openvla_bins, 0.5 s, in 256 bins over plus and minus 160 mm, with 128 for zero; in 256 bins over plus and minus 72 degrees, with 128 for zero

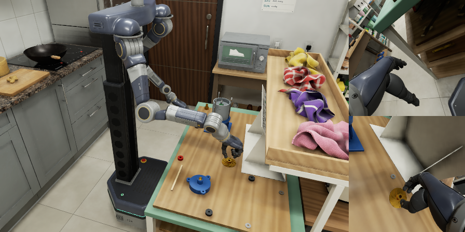R 263 185 1206, -2 85 53, 97 -10 20, 25, tips 15 27 124, 24 66 125, 6 66 125, -10 40 66, -21 40 59. L 46 1 1856, -2 85 53, -100 -2 0, 96, tips 15 12 123, 21 -106 124, 4 -106 125, -13 -107 122, -28 -104 102. Base. Camera 1655, 2 -85 -53

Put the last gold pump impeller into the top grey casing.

128 128 129 128 128 128 71 128 128 128 128 128 128 128 128 128 128 128 128 128 127 128 128 128 128 128 128 128 255 128 128 128 128 128 128 128 128 128 128 128 128 128 128 128 128 128 128
